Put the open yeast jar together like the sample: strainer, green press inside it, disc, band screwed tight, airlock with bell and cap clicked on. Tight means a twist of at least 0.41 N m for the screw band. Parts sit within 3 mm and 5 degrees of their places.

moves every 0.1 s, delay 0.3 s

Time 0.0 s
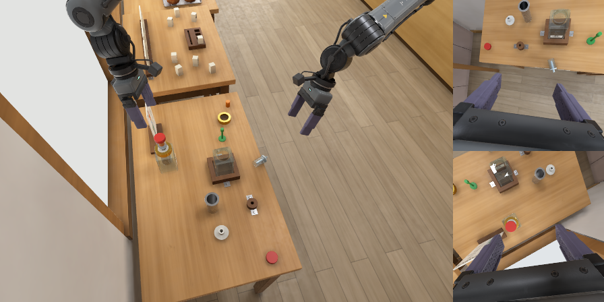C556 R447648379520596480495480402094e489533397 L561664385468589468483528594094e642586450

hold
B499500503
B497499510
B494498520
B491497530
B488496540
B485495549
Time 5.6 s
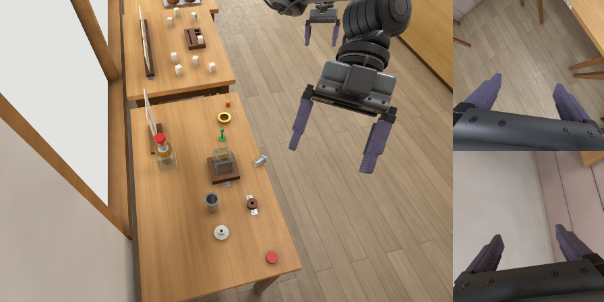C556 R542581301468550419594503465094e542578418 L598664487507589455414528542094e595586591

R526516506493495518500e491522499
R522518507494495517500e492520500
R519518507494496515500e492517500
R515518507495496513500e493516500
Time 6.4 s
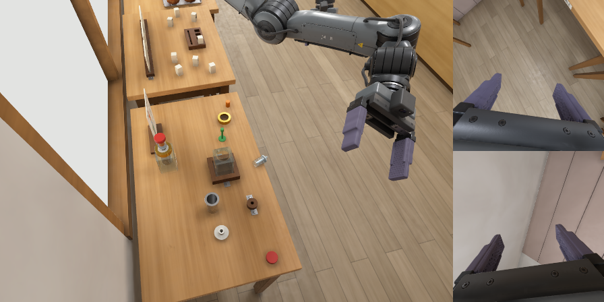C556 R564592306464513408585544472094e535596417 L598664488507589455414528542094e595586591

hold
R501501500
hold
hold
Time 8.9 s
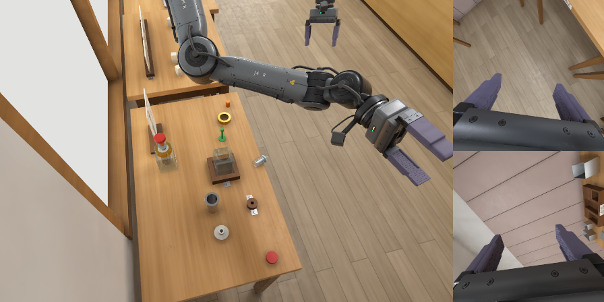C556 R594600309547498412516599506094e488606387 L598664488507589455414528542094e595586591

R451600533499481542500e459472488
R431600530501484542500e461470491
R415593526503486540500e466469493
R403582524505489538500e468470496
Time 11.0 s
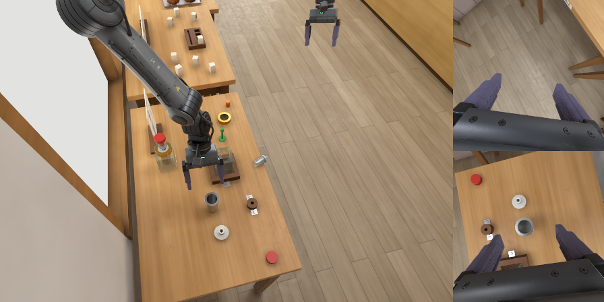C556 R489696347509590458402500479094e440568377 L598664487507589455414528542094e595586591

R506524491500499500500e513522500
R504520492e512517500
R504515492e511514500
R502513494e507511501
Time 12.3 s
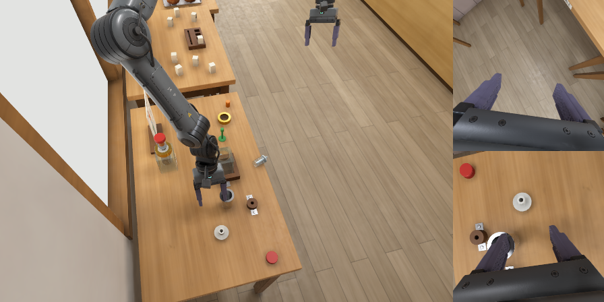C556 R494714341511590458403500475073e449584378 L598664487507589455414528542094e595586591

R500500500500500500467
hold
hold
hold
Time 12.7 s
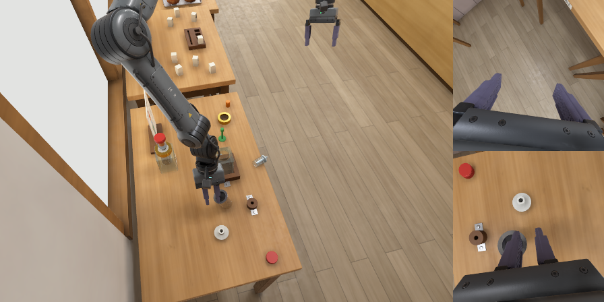C556 R494714341510590458403500475019e449584378 L598664487507589455414528542094e595586591

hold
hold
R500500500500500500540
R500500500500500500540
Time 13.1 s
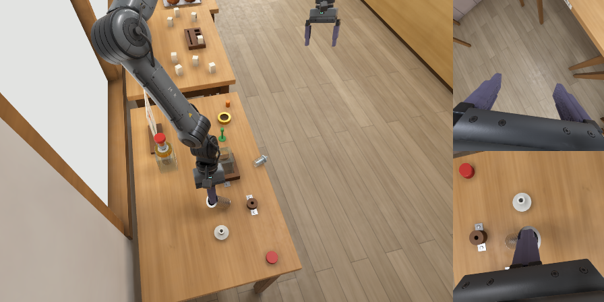C556 R494714341510590458403500475000e449584378 L598664487507589455414528542094e595586591

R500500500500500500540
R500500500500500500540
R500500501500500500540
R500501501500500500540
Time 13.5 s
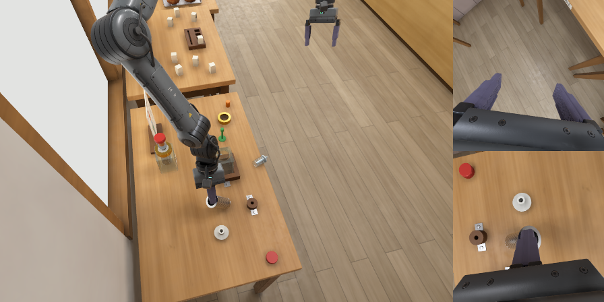C556 R494714341510590458403500475000e449584378 L598664487507589455414528542094e595586591

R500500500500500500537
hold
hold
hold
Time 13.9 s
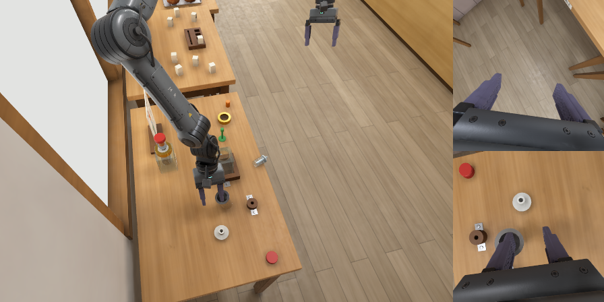C556 R494714341510590458403500475058e449584378 L598664488507589455414528542094e595586591

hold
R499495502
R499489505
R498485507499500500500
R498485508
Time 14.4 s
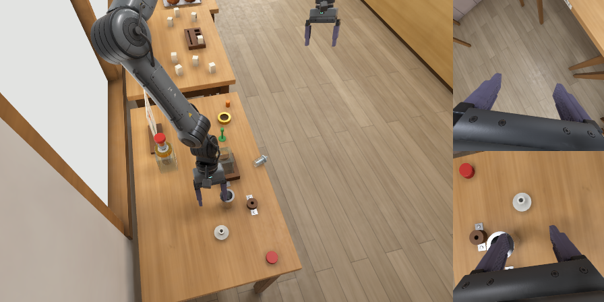C556 R494714342511590458403500475073e449584378 L598664488507589455414528542094e595586591

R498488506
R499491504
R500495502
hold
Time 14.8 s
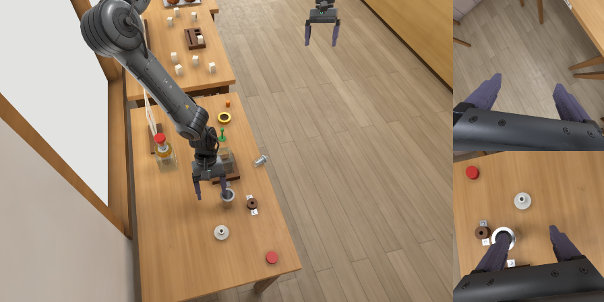C556 R493708345511590457403500475073e446579377 L598664488507589455414528542094e595586591

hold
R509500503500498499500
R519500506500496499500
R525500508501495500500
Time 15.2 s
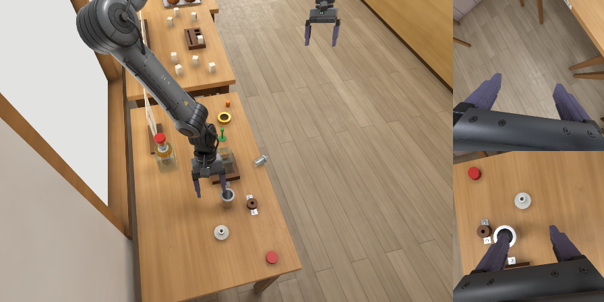C556 R493706345511590457403500475073e445577377 L598664488507589455414528542094e595586591

R525499508501495500500
R520499506500495500500
R513500504
R507500502500499500500
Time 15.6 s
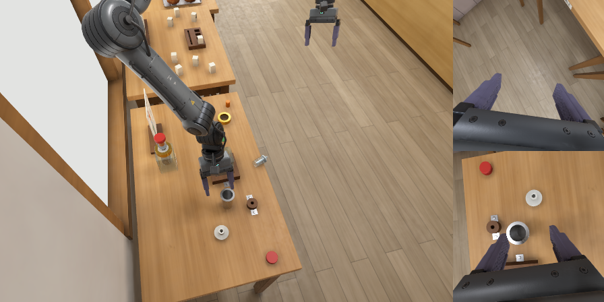C556 R501706348514590459405501469073e447579377 L598664488507589455414528542094e595586591

hold
hold
hold
R500507497
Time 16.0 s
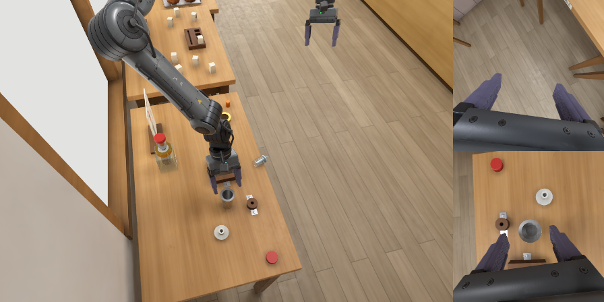C556 R506705350515590459406500466073e448581377 L598664487507589455414528542094e595586591

R501514494500499500500
R502516494
R502515494
R502512495
R501509496
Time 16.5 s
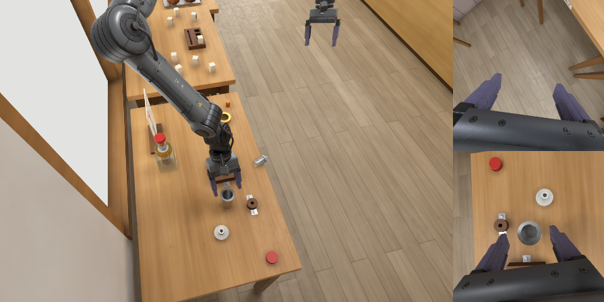C556 R506709348516590459406501465073e450583377 L598664487507589455414528542094e595586591

R500505498
hold
R500500500
R500500500500500500460
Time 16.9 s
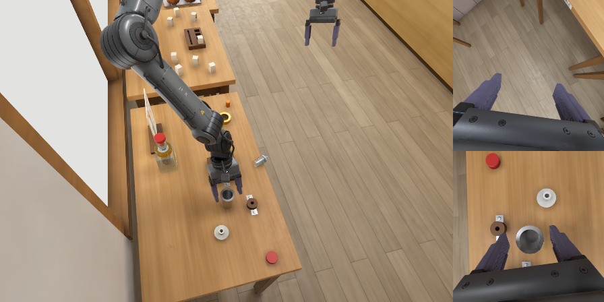C556 R507714346516590459406501465073e452588378 L598664487507589455414528542094e595586591

R500500500500500500460
R500500500500500500460
R500500500500500500460
R500500500500500500460
R500500500500500500490
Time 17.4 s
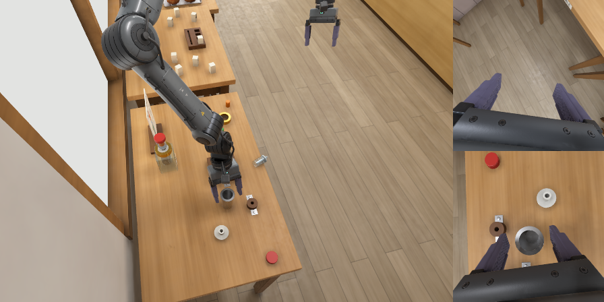C556 R507714346516590459406501465068e453588378 L598664487507589455414528542094e595586591

R500500500500500500490
R500500500500500500490
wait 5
R500488500
R500475500
R500462498
R501454500500499500500
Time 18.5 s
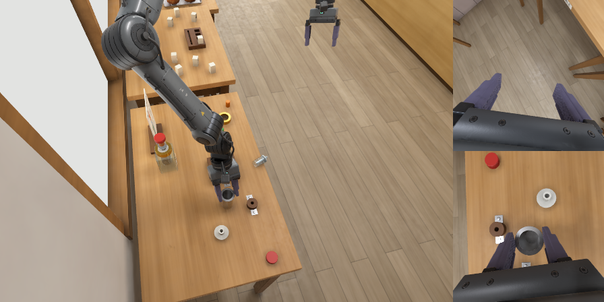C556 R507714346516590459406501465049e453588378 L598664488507589455414528542094e595586591

R500450503
R499451508
R496456520500499500500
R494463532500498501500
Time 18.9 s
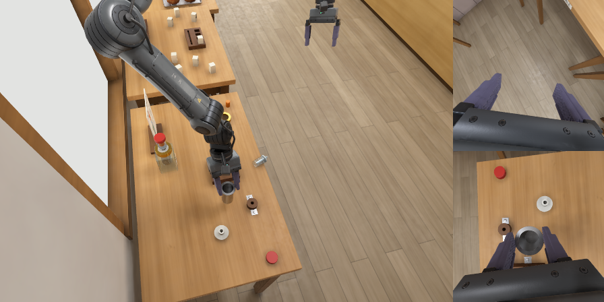C556 R507699346516590459407500465049e447577376 L598664487507589455414528542094e595586591

R492475542
R491485548500499500500
R490492551500498500500
R490494551
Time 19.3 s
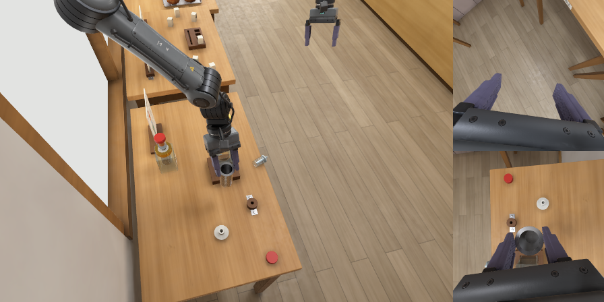C556 R505679354516590459407500463049e439563378 L598664487507589455414528542094e595586591

R491495548501499500500
R492496545501499500500
R493499537500499500500
R495501528500499500500
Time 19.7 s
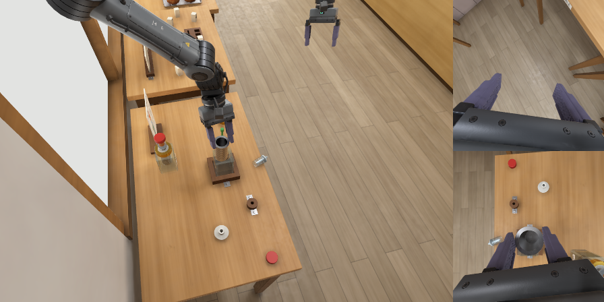C556 R501674376517590459408500461049e436559379 L598664488507589455414528542094e595586591

R497505517
R498508507
R499506501
hold
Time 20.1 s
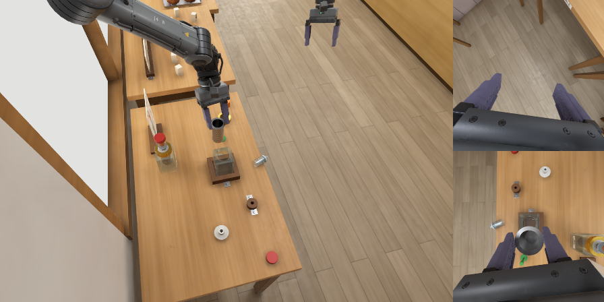C556 R498673392518590460409500460049e437561378 L598664488507589455414528542094e595586591

hold
R505502490
R510504479
R513505473500499499500
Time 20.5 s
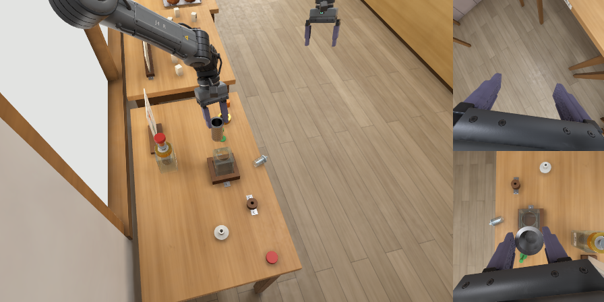C556 R497675394518590460409500459049e438563378 L598664487507589455414528542094e595586591

R512507475
R508510483
R504512493
R500511499
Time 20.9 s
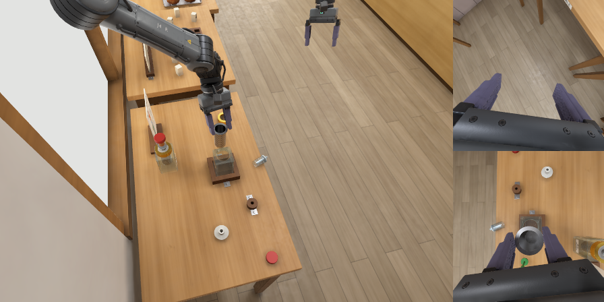C556 R501677387518590460409501459049e438563378 L598664487507589455414528542094e595586591

R499509500
R500508500
R500507500
R500504500
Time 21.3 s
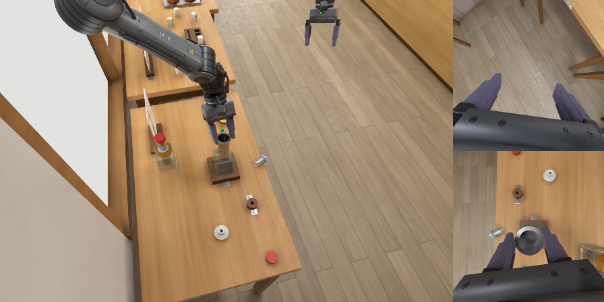C556 R503682382519590460409501459049e439566377 L598664488507589455414528542094e595586591

hold
R500500500
hold
R500501500
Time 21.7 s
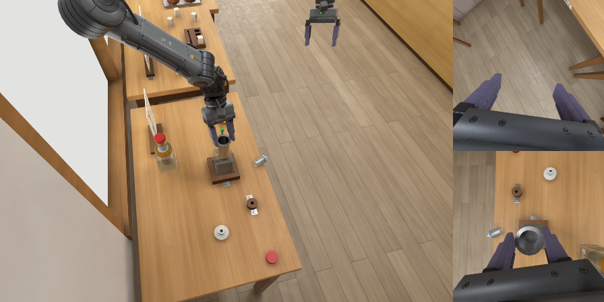C556 R503685382519590460409501458049e440568377 L598664488507589455414528542094e595586591

R500508500
R499516500
R499521501
R500523500
R500523500
R500521500
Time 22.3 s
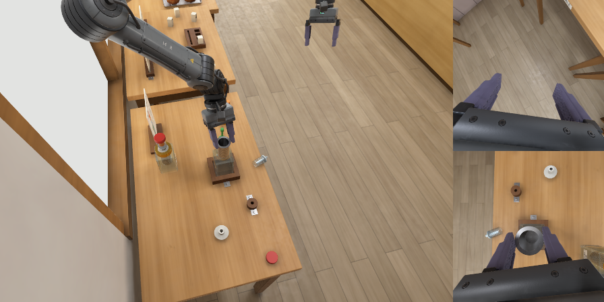C556 R503688382519590460409501459049e441571377 L598664487507589455414528542094e595586591

R499517500e508511500
R499511500
R501505499
hold
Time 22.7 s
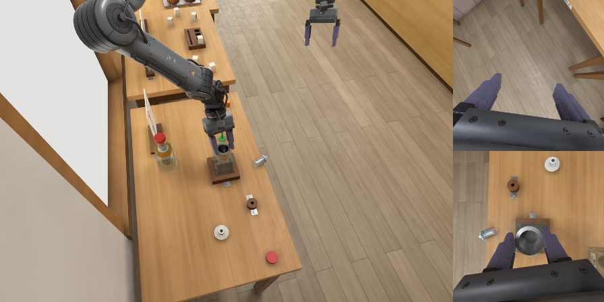C556 R503698382519590460409501459049e444578377 L598664488507589455414528542094e595586591

R500500500500501501500
hold
R500500500500500500500
hold
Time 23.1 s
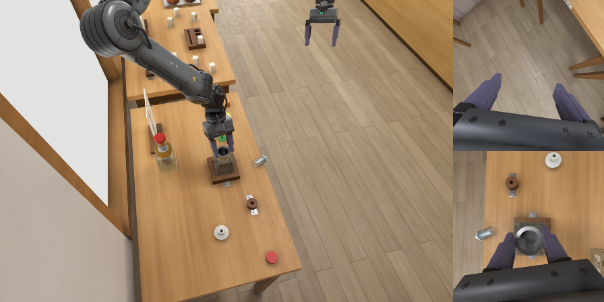C556 R503702382519590460409501459049e446580377 L598664488507589455414528542094e595586591

hold
R500500500500500500518
hold
hold
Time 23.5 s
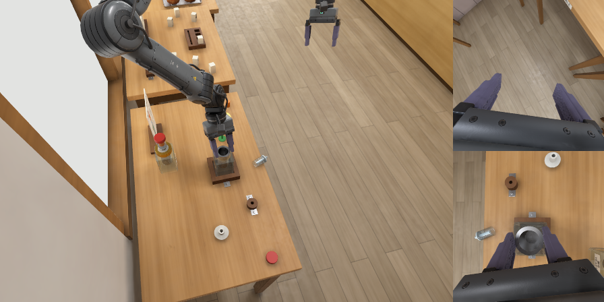C556 R503702382518590460409500459049e446580377 L598664487507589455414528542094e595586591

hold
hold
hold
R500492502
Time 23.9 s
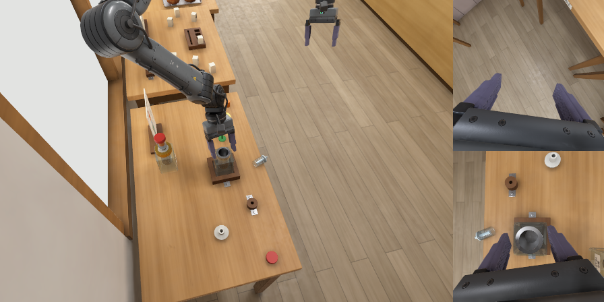C556 R503702382518590460409500459067e446580377 L598664487507589455414528542094e595586591

R500486506501499500500
R499491517501497500500
R498501530501495501469
R497509542502494501500
R497514549502493501500
